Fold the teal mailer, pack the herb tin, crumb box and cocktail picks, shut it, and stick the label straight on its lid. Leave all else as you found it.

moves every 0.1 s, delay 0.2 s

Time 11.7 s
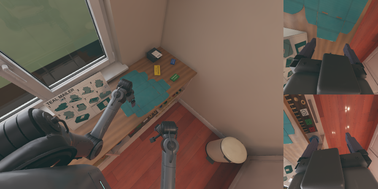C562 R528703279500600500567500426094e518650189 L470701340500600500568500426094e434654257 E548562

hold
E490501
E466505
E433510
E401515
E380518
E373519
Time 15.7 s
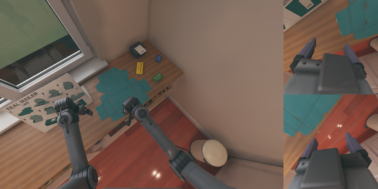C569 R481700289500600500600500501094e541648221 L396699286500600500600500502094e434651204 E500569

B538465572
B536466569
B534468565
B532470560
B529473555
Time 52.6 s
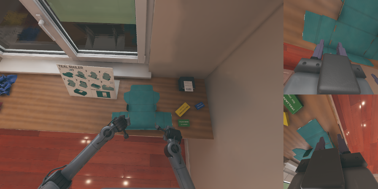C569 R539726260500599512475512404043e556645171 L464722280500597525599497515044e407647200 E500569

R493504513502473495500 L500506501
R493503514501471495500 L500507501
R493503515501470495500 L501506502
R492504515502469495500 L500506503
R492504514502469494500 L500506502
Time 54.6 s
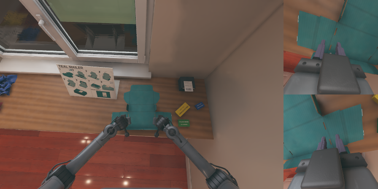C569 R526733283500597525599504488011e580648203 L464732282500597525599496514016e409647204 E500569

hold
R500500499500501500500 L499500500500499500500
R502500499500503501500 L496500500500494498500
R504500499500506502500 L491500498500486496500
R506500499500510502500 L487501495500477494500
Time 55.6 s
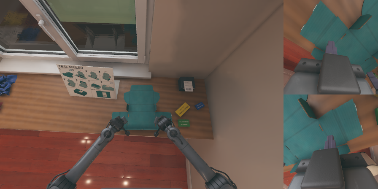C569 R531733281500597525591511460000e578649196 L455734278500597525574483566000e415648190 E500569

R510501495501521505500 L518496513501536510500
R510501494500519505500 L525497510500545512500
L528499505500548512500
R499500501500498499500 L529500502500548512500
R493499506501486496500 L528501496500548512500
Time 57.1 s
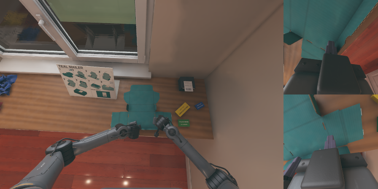C569 R525732283500597525600502492000e581648205 L483736270500597525524525406000e408641231 E500569

R493500500500488497500 L494495516500472492500
R490501500500484496500 L488495519500461490500
R486501498500478494500 L484495521500454489500
R482501495500470492500 L479495519500452488500
R479502492500463491500 L475496515500453488500e498506472
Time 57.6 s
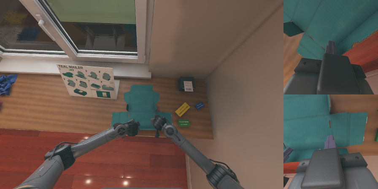C569 R521733283500597525598496517000e582647211 L479734277500597525566519428000e408645221 E500569

R479503487500459490500 L475498509500458489500
R480504484499458489500 L479498506501464491500
R484505482499460489500 L485499502501474494500
R488505482500463491500 L490500501500484496500
R493504485500471493500 L495500501500492498500
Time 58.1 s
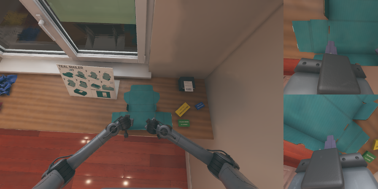C569 R510734276500597525559480578000e583645224 L467732282500597525600501498000e409647207 E500569

R496502489499481495500e501495513
R497501494499490497500e500497508 L500500500
R500500500500499500500
R503498507500514504500
R506496515500528507500
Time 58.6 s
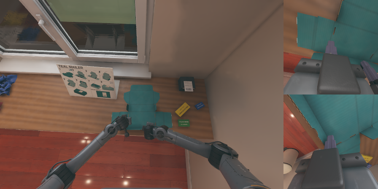C569 R507736270500597525522476594000e584643230 L465732283499597525600498508000e409647206 E500569

R511495520500539510500
R517495521500546512500
R522495518500548512500
R525496514501547512500
R526498509501546512500
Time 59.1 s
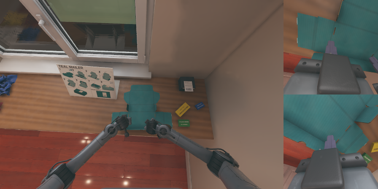C569 R513733279500597524578485560000e582646217 L465732283499597525600498508000e409647206 E500569

R525499505500542510536 L500500500500500500536
R516499502500527506500
R506500501501511503500 L500500500
R502500501501503501500
hold
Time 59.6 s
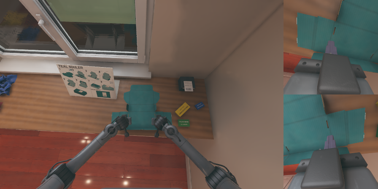C569 R525732283500597524600502495000e580648204 L465732283499597525600498508005e409647206 E500569

hold
R500500500
hold
hold
hold
R502499498500504501508 L497499498500496499508
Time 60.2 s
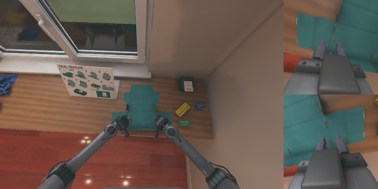C569 R525732283500597525600502494036e580648204 L465732282499597525600498508036e409647206 E500569

R506497496500510502500 L494497496500490497500
R510496493500519505500e501499484 L490496492500481495500
R514494491500526507500 L486494490500474493500
R516493489500530508500 L484493488500470492500
R515494487500531508500 L483494487500468492500
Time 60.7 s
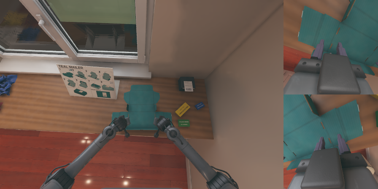C569 R529730280499597525594509468044e580648197 L461730280500597525593491534044e410647197 E500569

R513495486500531508500 L485495486500468492500
R512496486500532507500 L488496485500469493500e506498474
R510498484500532507500 L491498484500468493500e508497475
R507499483501532508500 L492499484501468492500e513496474
R507500481500532508500 L494500481500468492500e517496472
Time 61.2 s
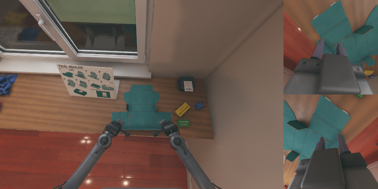C569 R537728273499597524556521420044e573647181 L453728271500597525554480582044e415646181 E500569

R506500482500532508500 L494500481500468492500e519495473
R506500483500531507500 L494500483500469492500
R506500484500528507500 L494500484500471493500
R505501488500521505500 L496501487500479495500
R502500493500513503500e492496492 L498500492500487497500
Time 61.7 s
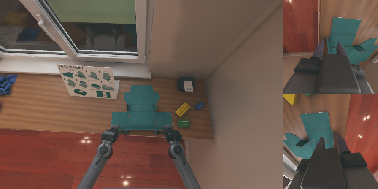C569 R540728263499597524498524403044e559643167 L450728262500597525495475597044e427644166 E500569

R501500498500506501500e499499497 L498500498
L500500500
R499500500 L499500500500500501500
L500500500
hold
